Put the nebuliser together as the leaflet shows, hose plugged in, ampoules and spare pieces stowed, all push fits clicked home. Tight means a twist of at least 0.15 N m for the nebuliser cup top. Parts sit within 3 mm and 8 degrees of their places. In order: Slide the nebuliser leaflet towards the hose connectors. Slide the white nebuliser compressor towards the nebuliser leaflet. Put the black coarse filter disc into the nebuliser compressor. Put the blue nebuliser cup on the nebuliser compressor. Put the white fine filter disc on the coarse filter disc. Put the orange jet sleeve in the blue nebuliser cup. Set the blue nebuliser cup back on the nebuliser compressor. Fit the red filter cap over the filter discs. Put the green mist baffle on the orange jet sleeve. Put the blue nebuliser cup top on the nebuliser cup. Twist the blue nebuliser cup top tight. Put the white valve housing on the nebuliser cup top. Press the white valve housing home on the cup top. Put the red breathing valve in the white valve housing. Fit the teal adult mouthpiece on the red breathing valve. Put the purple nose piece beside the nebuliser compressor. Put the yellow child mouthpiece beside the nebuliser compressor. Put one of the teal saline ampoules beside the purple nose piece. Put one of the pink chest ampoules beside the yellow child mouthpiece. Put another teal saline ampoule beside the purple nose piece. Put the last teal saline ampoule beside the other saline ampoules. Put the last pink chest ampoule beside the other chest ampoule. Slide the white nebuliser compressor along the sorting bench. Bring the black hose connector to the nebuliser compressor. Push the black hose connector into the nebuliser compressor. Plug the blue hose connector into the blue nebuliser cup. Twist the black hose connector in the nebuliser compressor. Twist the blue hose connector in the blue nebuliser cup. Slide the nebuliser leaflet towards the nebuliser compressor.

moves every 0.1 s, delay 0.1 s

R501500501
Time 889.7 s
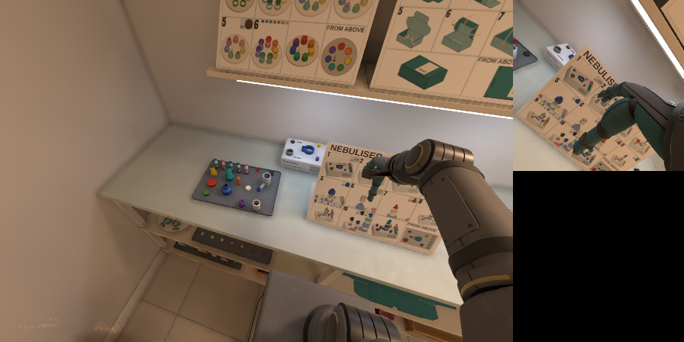C548 R577604330500600500529500596081t513490603i520589604m505590605e543552232 E517549

hold
Ri501500500
Rm501500500
Ri502500500m502500500
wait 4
Ri500499500
Rt500506501i500491501m500494500
R501499500t500511501i500486501m500488500
R501498500t500512501i500486501m500488500
Rt500512500i500488500m500488500
R500498501t500511500i500489500m500488500
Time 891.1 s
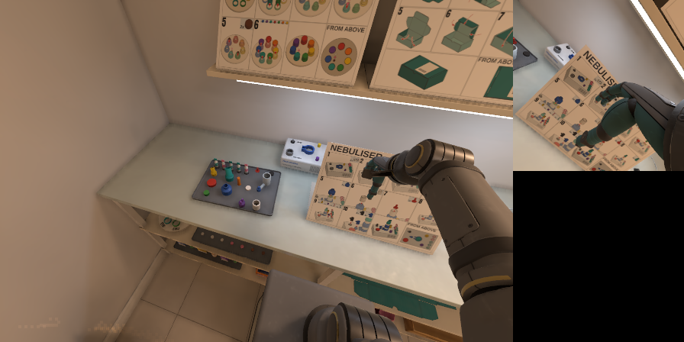C548 R577604330500600500529500596066t513499605i520576606m505580605e543552232 E517549

R501497502t500512500i500490500m500488500
R503494509500499500500t500512500i500489500m500488500
R506490519499497501500t500511500i500495500m500490500
R509484533499495501500t500503500i500495500m500495500
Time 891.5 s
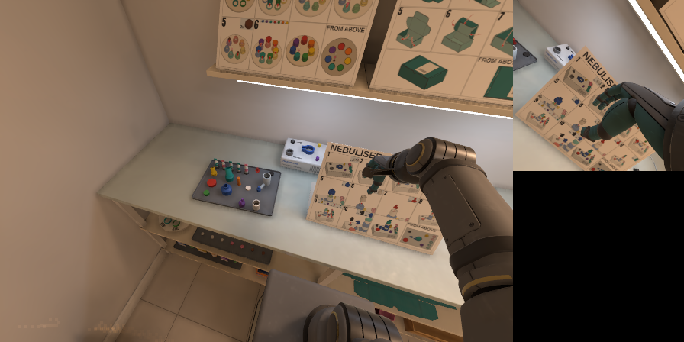C548 R577603331500600500529500596039t513512605i520563606m505566605e543552232 E517549

R510479546498494501500t500503500i500498500m500496500
R506475556497494502500t500502499i500497499m500498499
R498473560495496502500t501515497i499492498m500492498
R484475555494499503500t500502500i500499500m500499500
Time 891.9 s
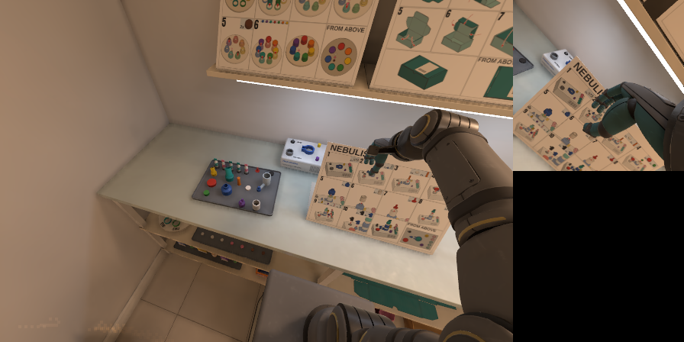C548 R579598341499600498524502597029t513517605i520559606m505560605e548550245 E517549

R471479547492502502500t501510498i500496499m500495499
R460487535491506502500t499495501i501504501m500503501
R457495528490508502500
R468504527491508502500m500504501
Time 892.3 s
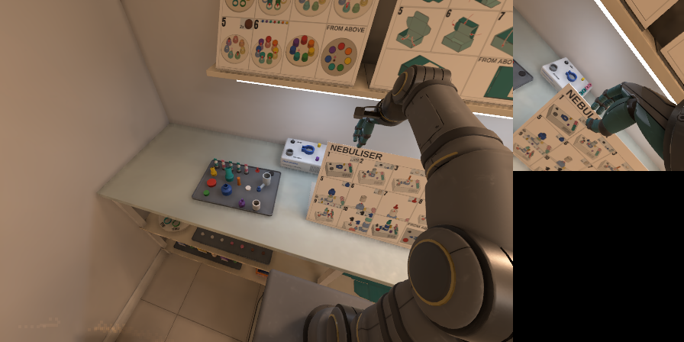C548 R574591357497600491523510597016t513526603i520554605m505555604e551551262 E517549

R482511528493505501500
R496515524
R501517517498500501500
hold
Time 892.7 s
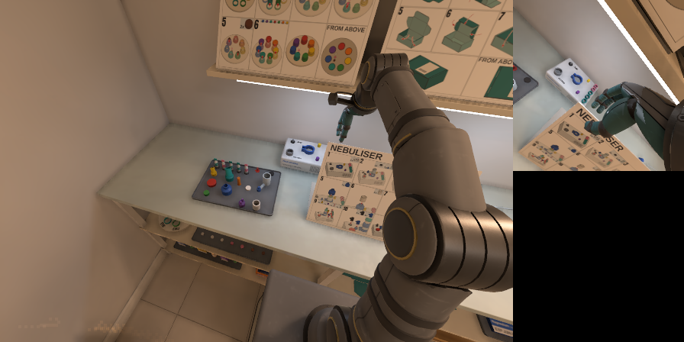C548 R564592366494598481530520593025t512521604i520558605m505559605e551554273 E517549

R502507503
R502503501500500500500
hold
R501500500
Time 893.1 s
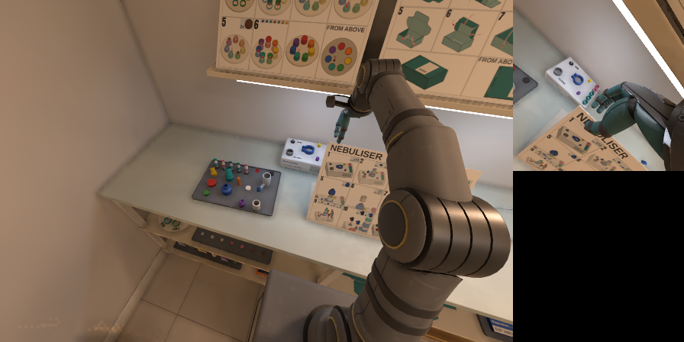C548 R564596368493598480529521593025t512521604i520558605m505559605e551555275 E517549

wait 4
R501499500
hold
hold
hold
R501504500
R500508500
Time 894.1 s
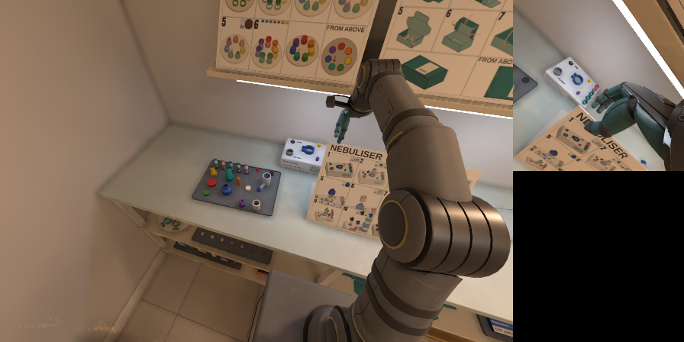C548 R564595368494598480529521593025t512521604i520558605m505559605e551555275 E517549

R500514500
R500517500
R500518500
R500517500
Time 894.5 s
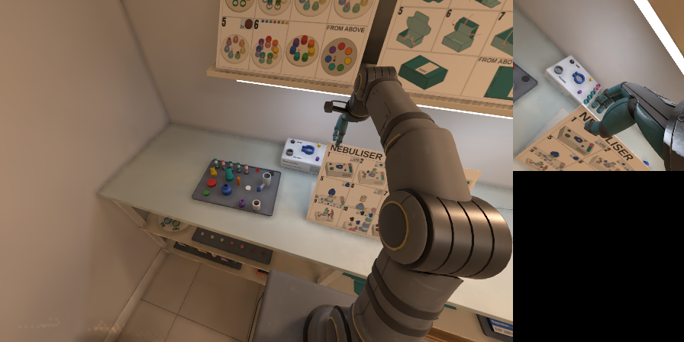C548 R564600368494598480529521593025t512521604i520558605m505559605e551555275 E517549

R501515500
R501512500
R501508500
hold
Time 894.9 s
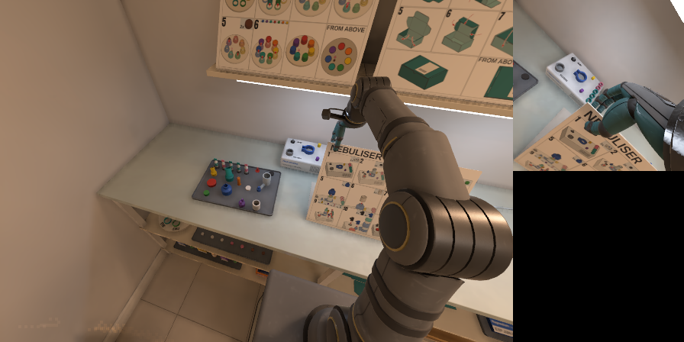C548 R564604368494598480529521593025t512521604i520558605m505559605e551555275 E517549

hold
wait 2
Rt500505500i500495500m500495500
hold
Rt500505500i500494500m500495500
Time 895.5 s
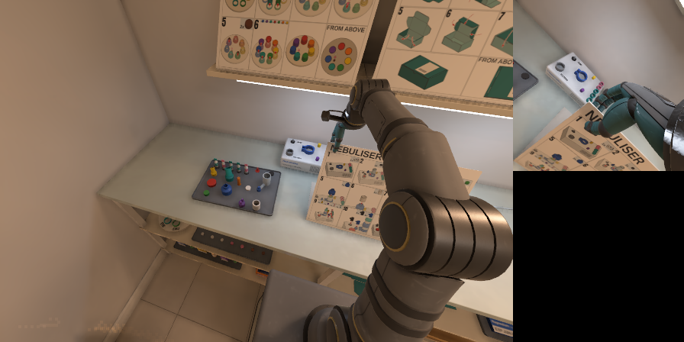C548 R564605368494598480529521593024t512521604i520557605m505558605e551555275 E517549

Rt500504500i500494500m500495500
Rt500504500i500494500m500495500
Ri500494500m500495500
Rt500504500i500494500m500495500
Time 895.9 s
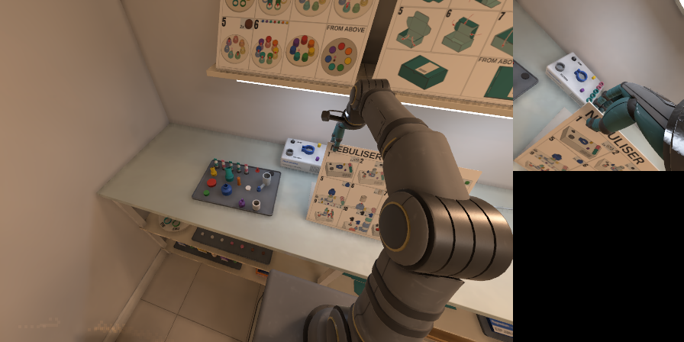C548 R564605368494598480529521593011t513527604i520550606m505551605e551555275 E517549

Rt500504500i500494500m500495500
Rt500504500m500495499
Rt500504500m500495500
Rt501507498i498494498m500497499
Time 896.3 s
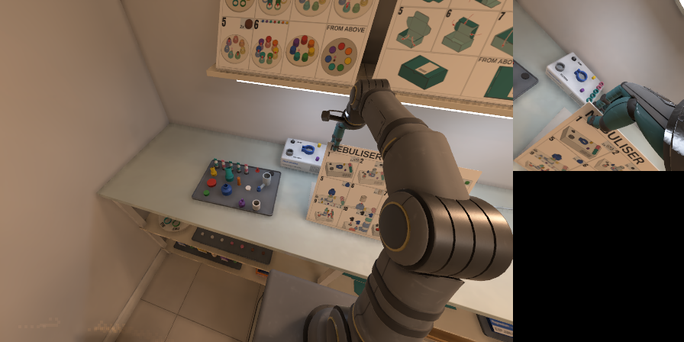C548 R564605368494598480529521593002t513530605i521545606m505545605e551555275 E517549

Rt503521490i496487494m499491494
R502499499t505533481i494481490m498486490
R505498496t505535477i494481489m498485489
R510497493t505534479i493481490m498484490
R514497489i493480489
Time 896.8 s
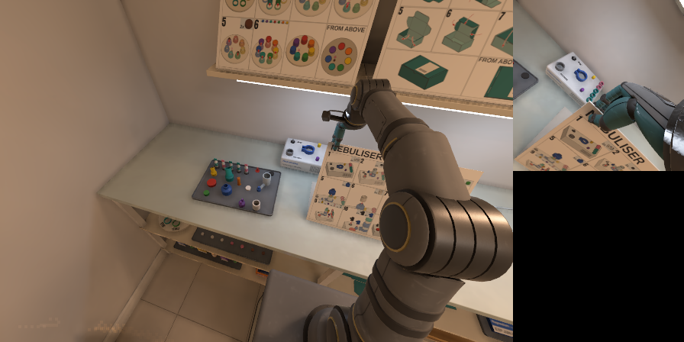C548 R565605368494598480529521593000t513534603i520543605m506543604e551555274 E517549

R518498485
R520499482m498483489
R524499480
R526499478
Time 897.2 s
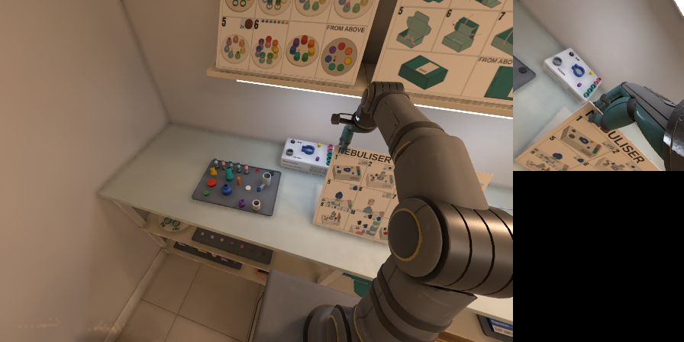C548 R570605363494598480529521593000t513534603i521543606m505543605e552553271 E517549

R528499476
R530499475
R531499474
R531499474
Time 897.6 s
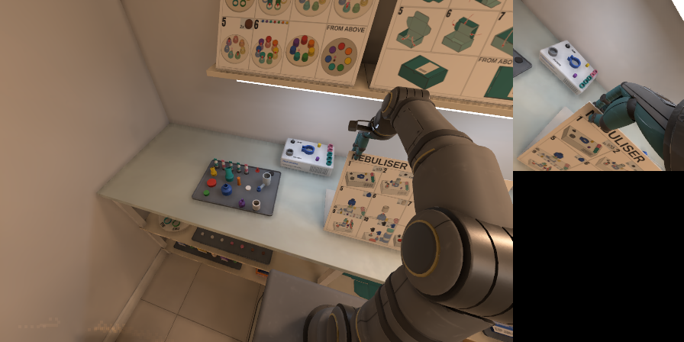C548 R578604356494598480529521593000t513534603i521543605m505543605e552552266 E517549

R532499473
R531499473
R531500473
R530500474
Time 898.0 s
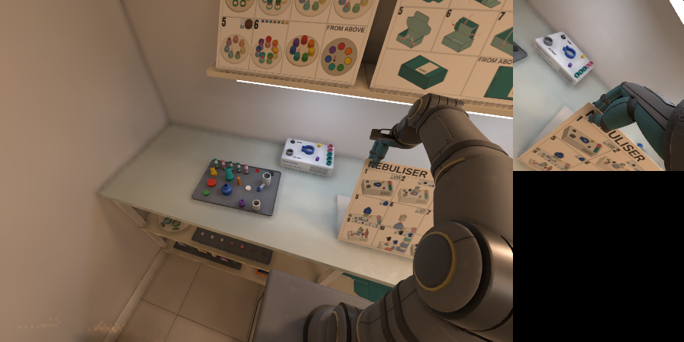C548 R588604348494598480529521593000t513534603i521542605m505543605e553551261 E517549

R529500476
R527500477
R525499479
R522499481
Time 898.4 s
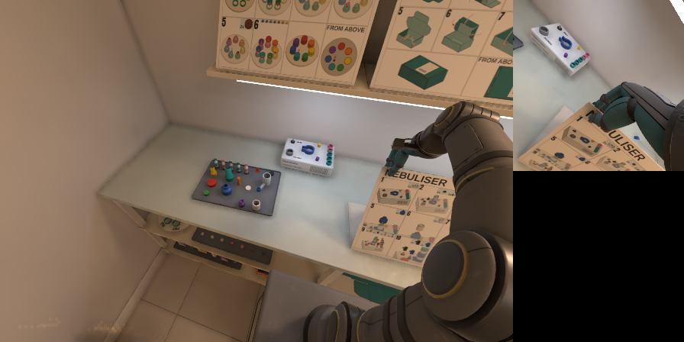C548 R597605340494598480529521593000t513534603i521542605m505543605e553551258 E517549

R519500484
R516501488
R511502491
R507501495
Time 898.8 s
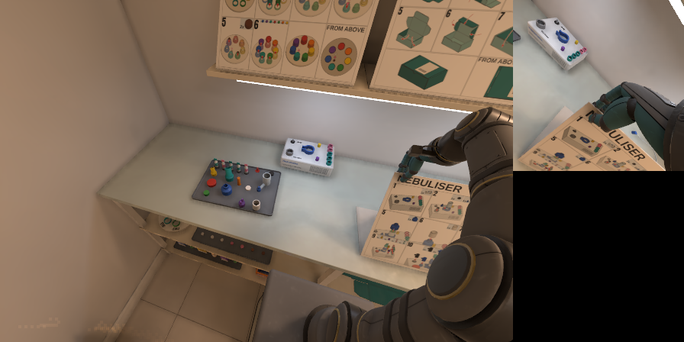C548 R603605335494598480529521593000t512534603i521542605m505543605e553550257 E517549

hold
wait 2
Rt504526487i494485493m499487492
Rt501509497i498495498m500495498
R500499500t500499500i500501500m500501500
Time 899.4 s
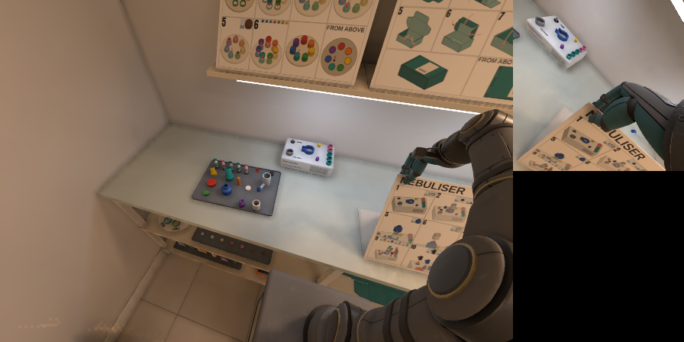C548 R604605334494598480529521593000t513533604i522542606m505543605e554550257 E517549

R500497501
R501492501t500499500i500502500m500502500
R501486502t500499499i500502499m500502499
R501479502t500495500i500507500m499505500
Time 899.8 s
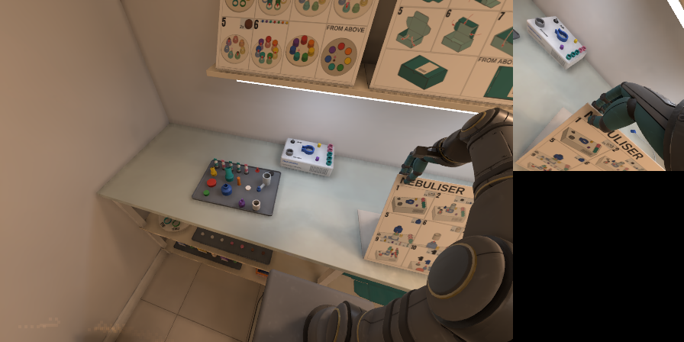C548 R604604334494598480529521593001t512531604i522545606m505546605e553550257 E517549

R501475502t500490500i500514499m499511499
R501474502t500492501i499513500m500510500
R501478502i499507500m501506500
R501485502i499501500
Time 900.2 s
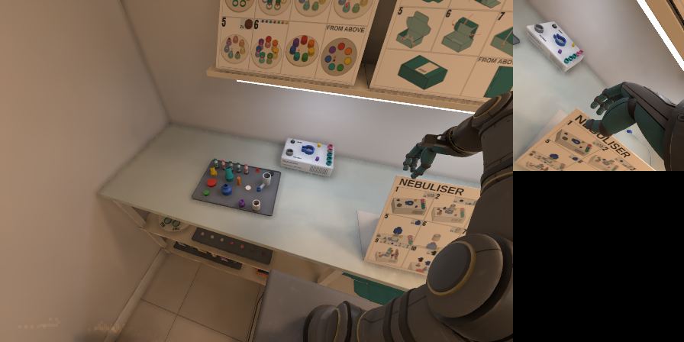C548 R604596335494598480529521593021t512523604i521557605m505556605e554550258 E517549

R501492501
hold
hold
hold
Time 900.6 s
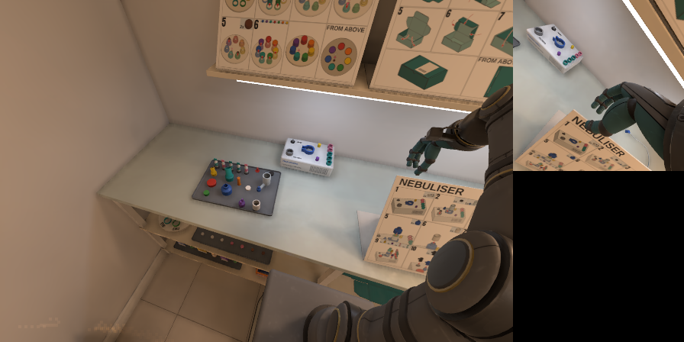C548 R604593335494598480529521593022t512522605i520557605m505557605e554551258 E517549

R490504504501498499500t500497500i500502500m500503500
R479509509501496499500t500491500i500508500m500508500
R465517519502494498500t500486500i500513500m500514500
R457525528503494498500t500484500i500516500m500516500
R453531537503494498500m500511500
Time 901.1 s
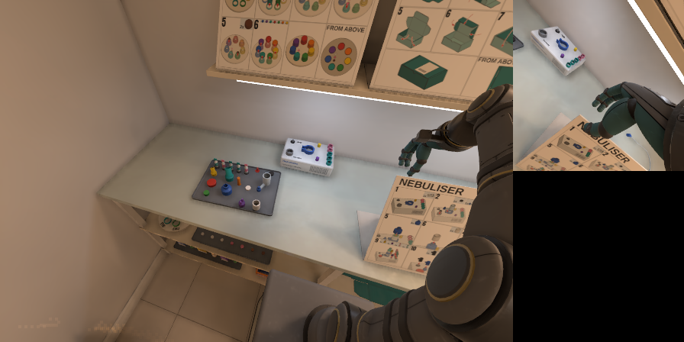C548 R600595337495598481527520594031t512517605i520562605m506562605e553550257 E517549

R453535543503495498500
R454537547503495498500
R457537550504496498500
R459537552504496499500
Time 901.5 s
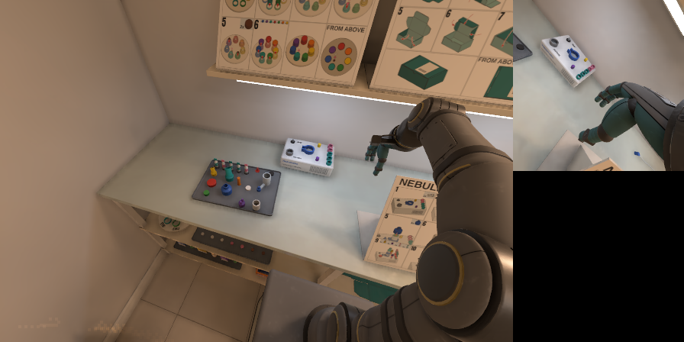C548 R586604348499599483522517596058t512504605i520575605m506575605e552551260 E517549

R461537555504497499500
R463537557504497499500
R466536559505498499500
R468535560505498499500
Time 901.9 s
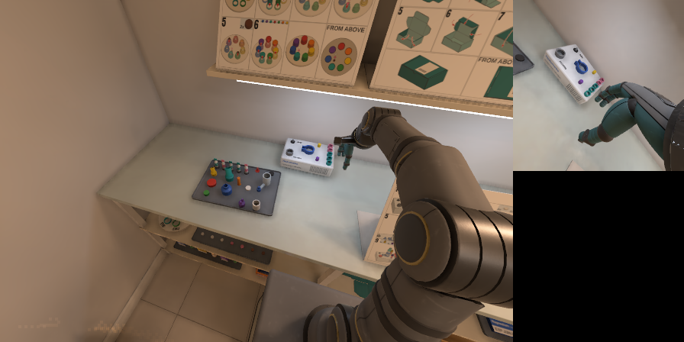C548 R572618366501599487518513597059t512503605i520575605m506575605e553554271 E517549

R471534562505498499500
R474532564505498499500
R477530566505498500500
R484526567506498501500
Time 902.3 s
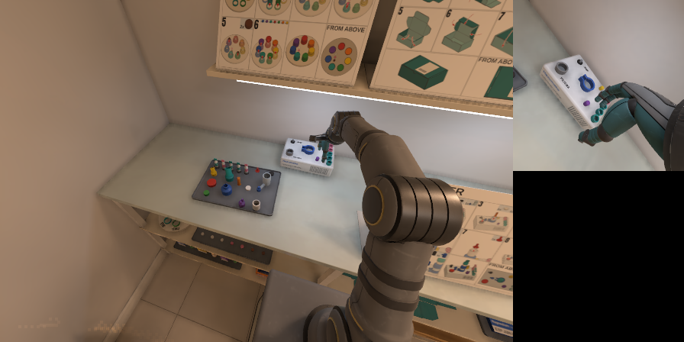C548 R562628385502600491516508598059t512503605i520575605m506575605e552562287 E517549

R491521566506498501500
R501515558506498502500
R510511546506497502500
R512512529
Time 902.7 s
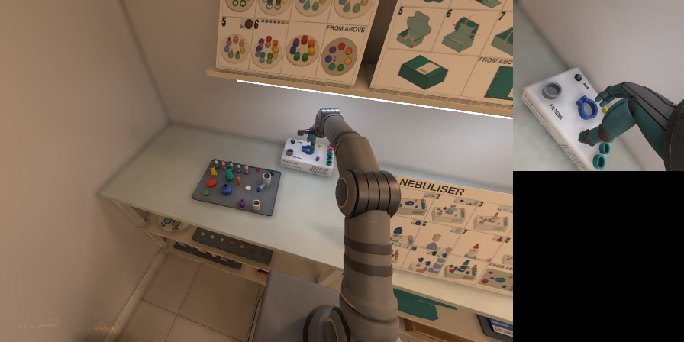C548 R557635406501600496514504599059t512503605i520575605m506575605e552579304 E517549

R510515515
R506513506
hold
hold
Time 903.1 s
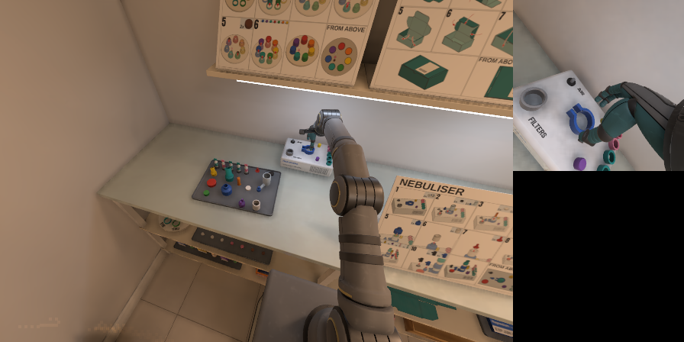C548 R560640413500600499512501599059t512503605i520575605m506575605e554589309 E517549

hold
hold
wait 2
R501503498
R501506498
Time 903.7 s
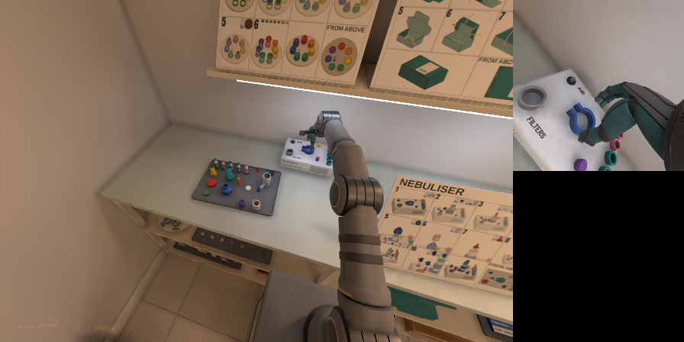C548 R560641414500600500512500599059t512503605i520575605m506575605e554589309 E517549

R501510498
R501513499
R501513499
R501513499
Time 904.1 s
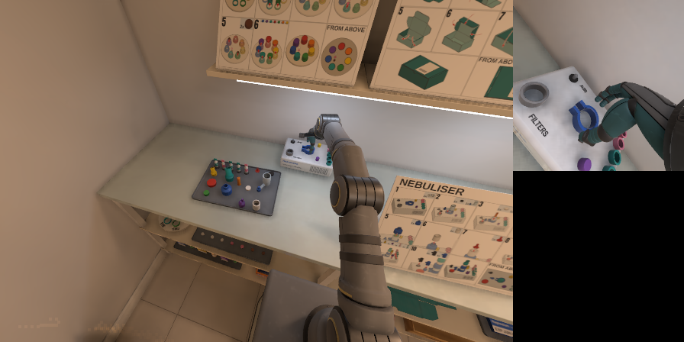C548 R560643413500600500512500599059t512503605i520575605m506575605e554589309 E517549

R501511499
R501508500
R501505500
hold
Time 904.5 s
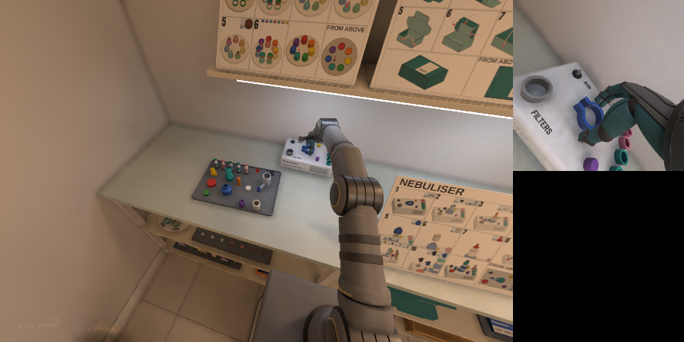C548 R561647413500600500512500599059t512503605i520575605m506575605e554589309 E517549

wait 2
Rt500503500i500496500m500497500
Rt500505500i500494500m500495500
Rm500495500
Rt500505500i500494500m500495500
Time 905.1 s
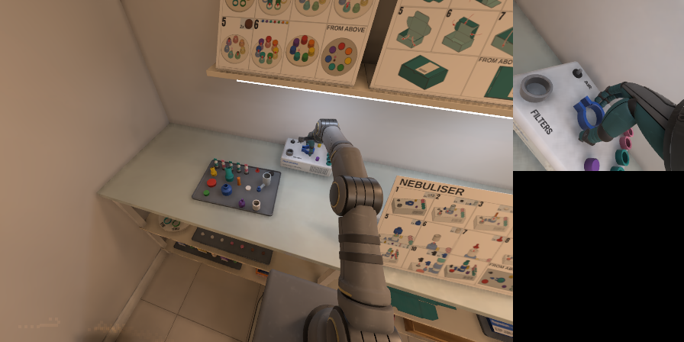C548 R561648413500600500512500599054t512505605i520572605m506573605e554590309 E517549

Rt500504500i500494500m500495500
Rt500504500m500495500
Rt500504500i500495500m500495500
Rt500499500i499500500m500495500
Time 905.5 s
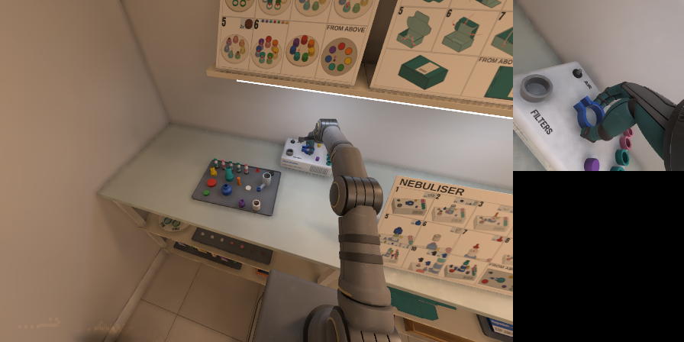C548 R561648413500600500512500599043t512510605i520566605m505567605e554590309 E517549

R500500499t501506500i499497500m500497500
Rt502522496i499489498m500491497
Rt503537489i498482496m499484494
Rt504539486i498480495m499482493
Rt504540485i498478494m499480493
Ri498477494
R501499500
R503499498
R506498496
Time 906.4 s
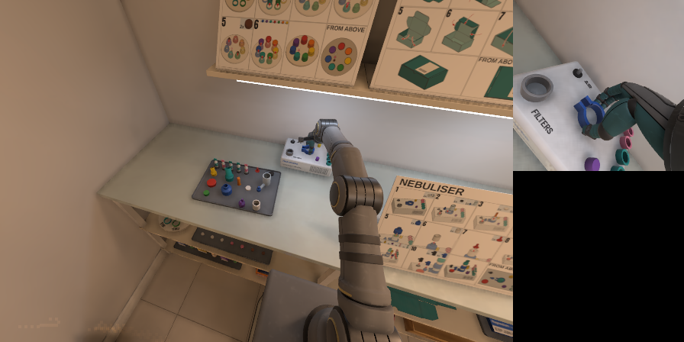C548 R560648413500600500512500599038t512513605i520564605m504564605e554589309 E517549

R509498494
R510499493
R510499493
hold
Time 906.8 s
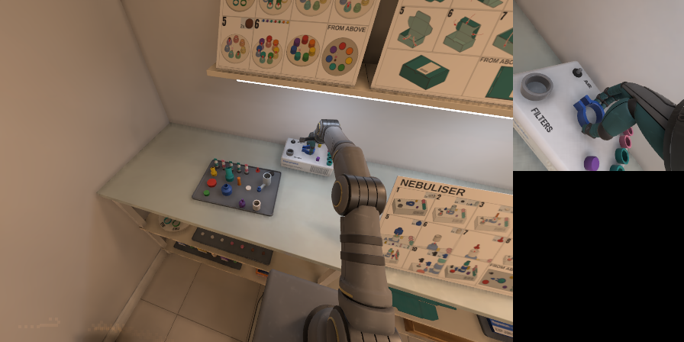C549 R562639412500600500512500599038t514515604i521566605m505564605e555579308 E517549

Rt502537485
hold
hold
hold
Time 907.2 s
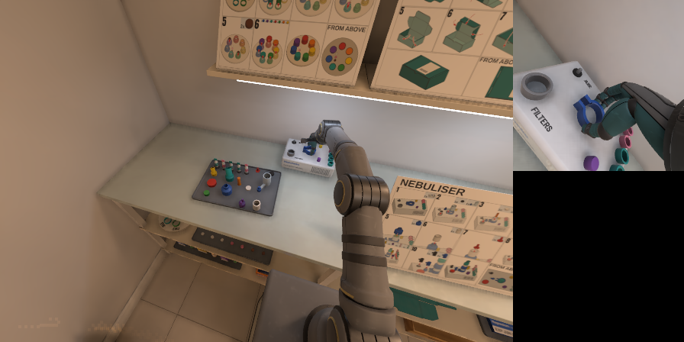C549 R563639411500600500512500599037t514515604i521566606m505564605e556578307 E517549

hold
R508499496
R510499494
R514499491
R516499488t500537486i496475493
R517499483
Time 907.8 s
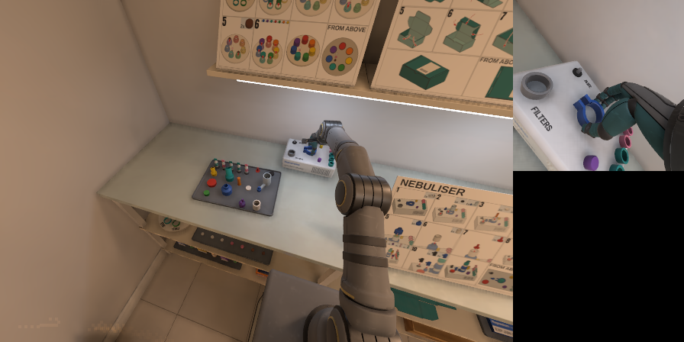C549 R564639410500600500512500599037t514515604i521566606m505564605e557577307 E517549

R516499479
R513499474
R508499471
R504499469
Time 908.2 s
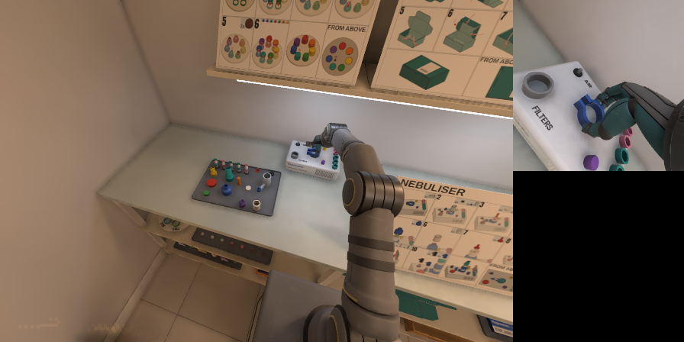C549 R567639406500600501512499599037t514516604i520567606m504565605e558572303 E517549

R500499467m501478492
R496499466
R494499466t500535487i498473493
R492499466
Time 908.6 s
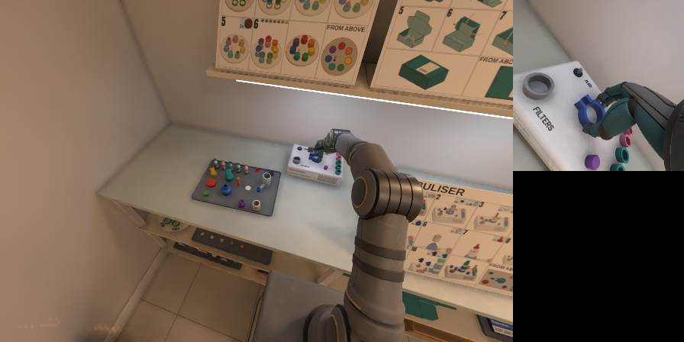C549 R567648398500600501512499599038t513516604i520567606m505566605e557573298 E517549

R492499467
R492499468
R492499468t505534487m499476491
R492499470
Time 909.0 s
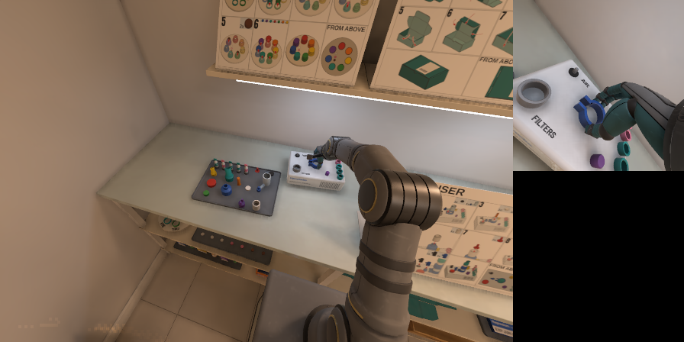C549 R564648389500600501512499599037t508517604i522566606m506567606e556566292 E517549

R493499472
R493499474
R494499477t509534487m499475491
R494499480
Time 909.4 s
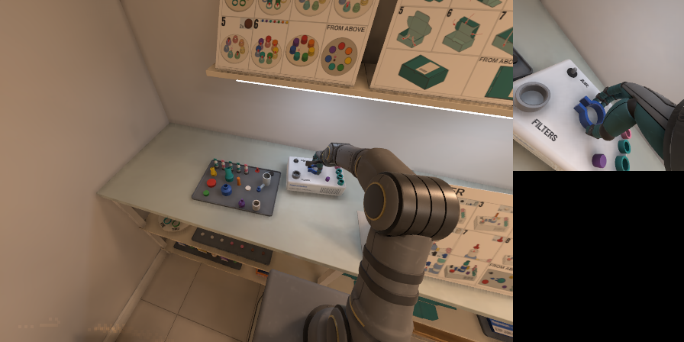C548 R562648382500600501512499599037t507517604i522566606m506567605e554562287 E517549

R495499483
Rt510535486
hold
hold
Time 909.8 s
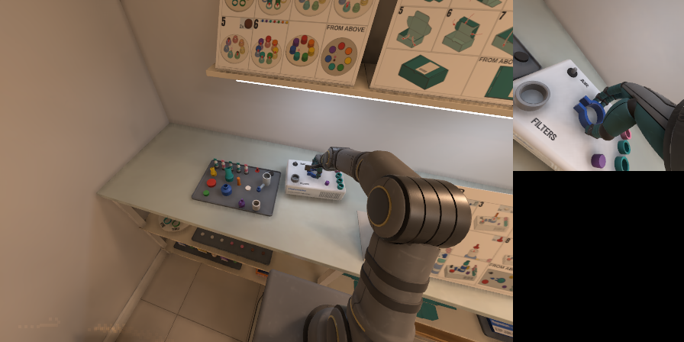C548 R561648377500600501512499599037t509517604i523566606m507567605e553560284 E517549

hold
Rt510535486i495474492
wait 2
R499498497t506519496i497486498m499487497
Rt500501500i501500500m500500501
R499497497t500499500i500501500m500501500
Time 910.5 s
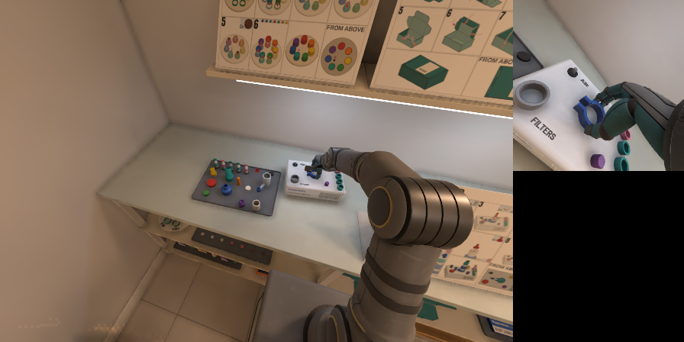C548 R560648377500600500511500599038t509516604i522566606m507567606e553560284 E517549

R499495497t500499500i500501500m500501500
R499487498t500498500i500501500m500501499
R501478499500499500500t500497500i500501500m501501499
R505476498500493500500t502490500i499506500m500506499
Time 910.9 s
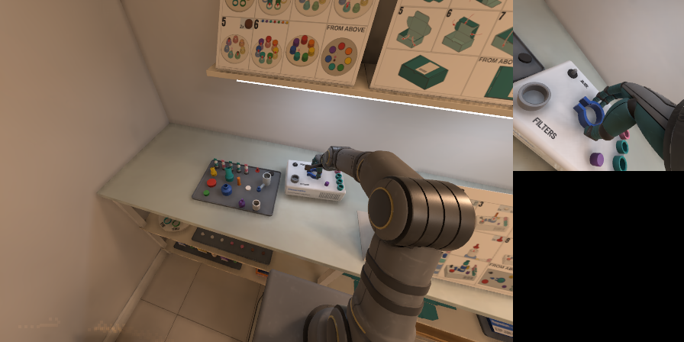C548 R560646377500600500512500599044t509514604i523570606m506571606e553559283 E517549

R509480498500487500500t503489500i498509499m499509499
R512487498499482500500t503492500i498505500m499506500
R513492499500480500500t502497500i498500500m499500500
R510495499500485501500m499496500
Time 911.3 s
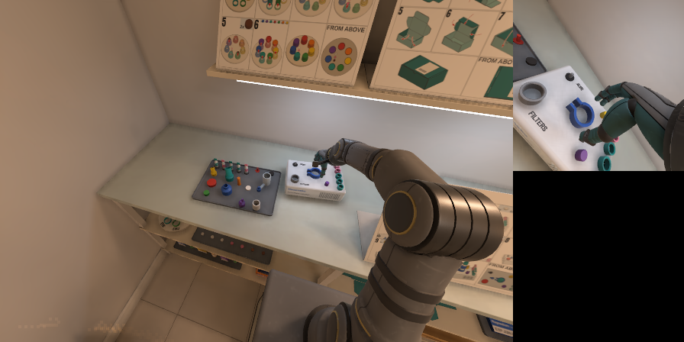C548 R563640376501600500498500600061t512504604i521577605m506578605e557558280 E517549

Ri499498500
Rm500498500
hold
R501500500500500500500
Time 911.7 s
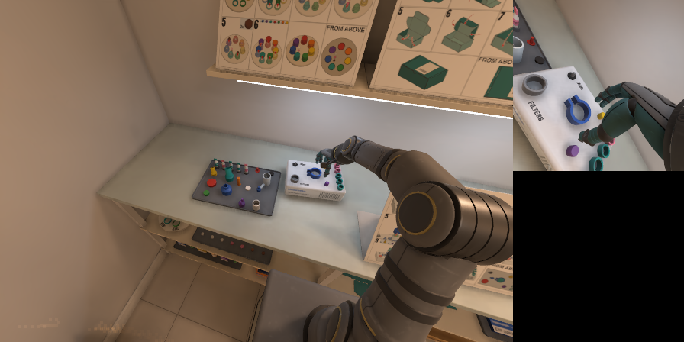C548 R564639376500600500488500599058t512504604i520575606m505575605e562559280 E517549

hold
hold
B500506500
B500517500
B501531500
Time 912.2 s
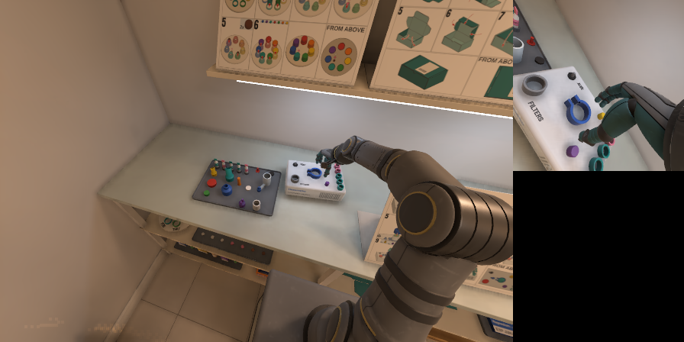C548 R564639376500600500488500599058t512504604i520574606m506574605e562559280 E517549

B501542500
B501552500
B501559500
B501565500
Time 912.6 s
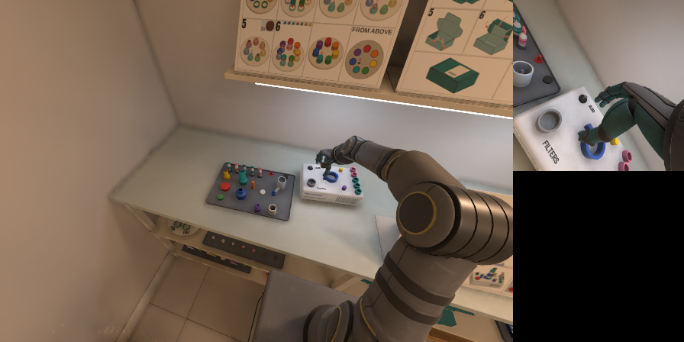C549 R560635371500600500489500599058t512504604i520574606m506574605e557554275 E517549

B501568500
B501569500
B501566500
B501561500
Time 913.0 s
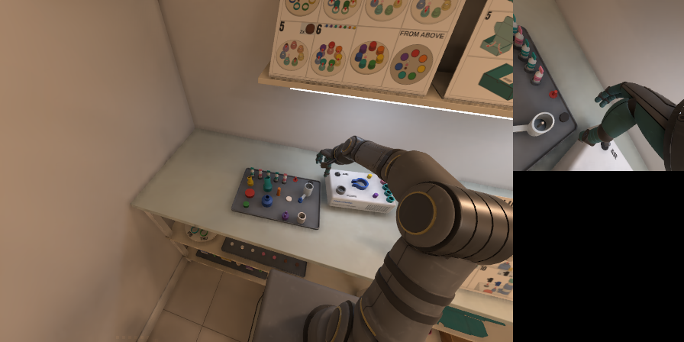C548 R561632376500600500488500599058t512504604i520574606m506574605e562552279 E517549

B501554500
B501545500
B500534500
B500521500
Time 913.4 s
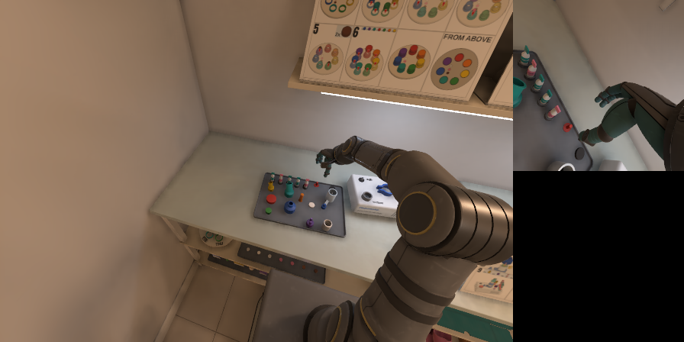C548 R564635375500600500487500599058t512504604i520574606m506574605e563555278 E517549

hold
hold
hold
hold
